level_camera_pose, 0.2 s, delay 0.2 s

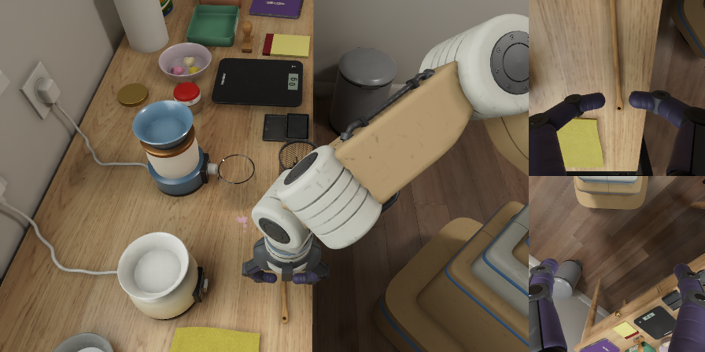R 470 331 515, 0 100 0, -76 0 -65, 126, tips 0 -74 146, 0 74 147. L 24 589 205, 0 100 0, 100 0 -3, 23, tips 0 20 130, 0 -19 130. Camera 639, -1 82 57, 100 1 0
R618583379500600500424500435126t500500500i500500500 L506647301500600500600500497023t500500500i500500500

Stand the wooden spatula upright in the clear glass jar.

R617583379 L506652301500600500600500497023
